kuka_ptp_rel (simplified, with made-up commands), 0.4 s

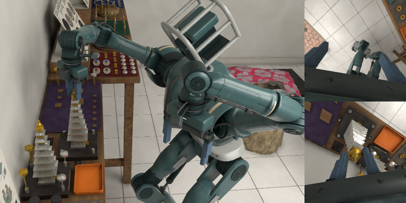R joints 117 24 -89 77 -68 106 -148, 483 -109 251, 0 0 -100, -42 91 0, 33. L joints 3 127 27 97 -49 109 -136, 323 382 337, 2 3 -100, 37 -93 -2, 110. Torso joints 266. Base. Camera 728 939 923, -40 -74 -55, -90 44 6

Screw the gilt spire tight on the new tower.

R: PTP_REL {A1 0.00, A2 0.23, A3 0.05, A4 0.19, A5 -0.01, A6 -0.08, A7 -0.03}
R: GRIP(0.0)
